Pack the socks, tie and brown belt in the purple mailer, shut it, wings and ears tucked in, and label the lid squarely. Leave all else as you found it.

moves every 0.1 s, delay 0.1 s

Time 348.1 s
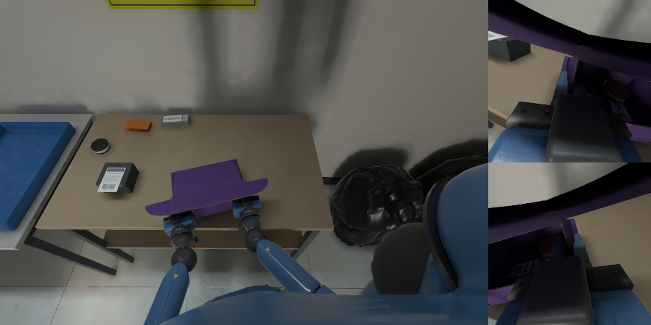C555 R497690356476513596597509522025e561656243 L439690340471513595595490530019e443656210

hold
R500500500
hold
hold
hold
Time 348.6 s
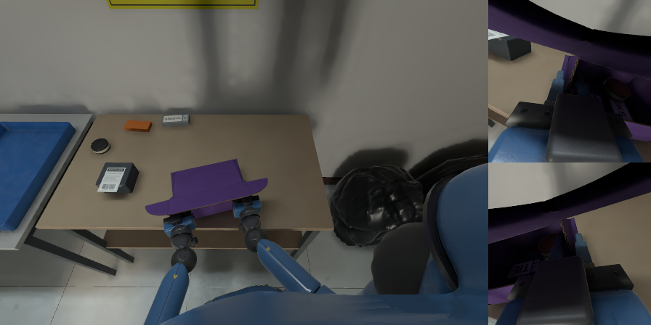C554 R497690356476514596597510522025e561656243 L439690340471514595595491530024e443656210

R502499493 L502498493
R504497484 L504497485
R505496476 L507496477
R507495472 L508495472
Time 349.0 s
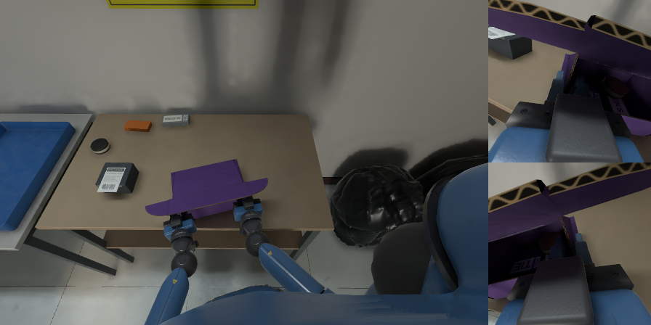C555 R498689351477514596597510522025e564655241 L441689335471514595595491530024e442655206

R506495475 L507496476
R504497482 L505497483
R502499492 L503499492
R500500498 L501500498
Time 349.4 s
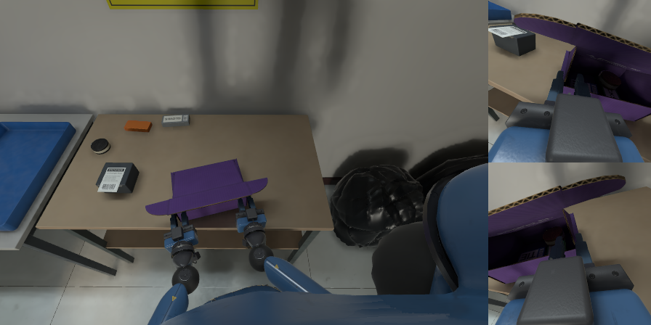C554 R500688342477514596597510522025e572653237 L443688326471514595595491530024e437653199

hold
hold
hold
R507499498501501493519 L495498496497499506519
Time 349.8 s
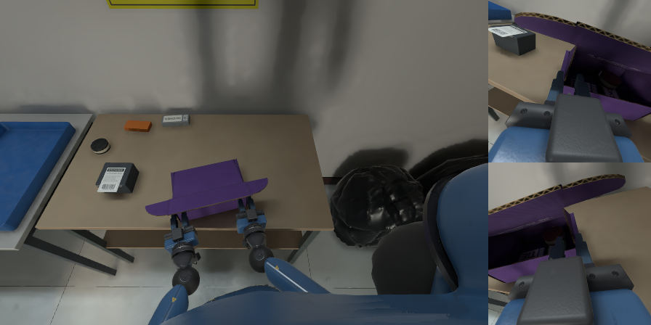C555 R500688341476514596597510522025e572653237 L443688326471514595595491530024e437653198

R514499497502502485500 L490496492494498514500
R519498496502502479500 L485494489492498519500
R523497496502502475500 L483493487490498522500
R524498496502503474500 L482493487488497524500
